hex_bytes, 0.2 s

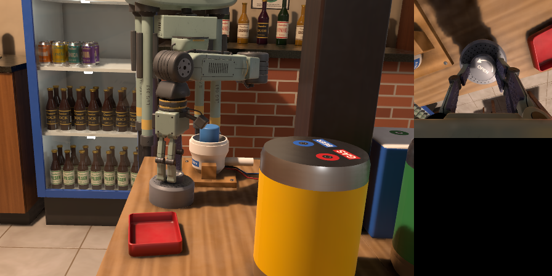R -72 349 950, 0 100 0, -33 0 -94, 53. Camera 427, 1 27 96, 100 -3 0

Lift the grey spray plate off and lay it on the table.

8047FC843800800800A79
